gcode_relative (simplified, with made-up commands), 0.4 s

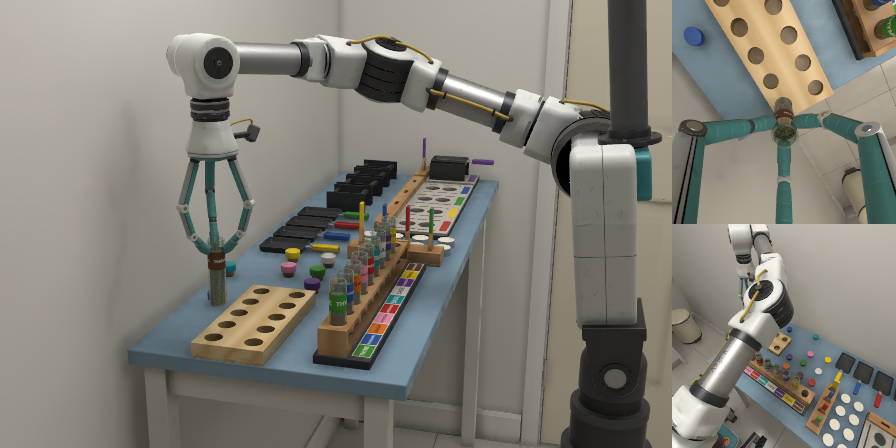R 628 99 1031, 0 0 -100, -49 87 0, 22, tips 0 -16 198, 15 9 199, -16 9 199. Base. Camera 95 1334 1467, 25 -92 -29, -97 -26 0

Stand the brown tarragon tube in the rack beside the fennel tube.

G91 G1 X-35.2 Y-73.9 Z43.4 A-0.3 B-0.3 C-0.6 S7.1
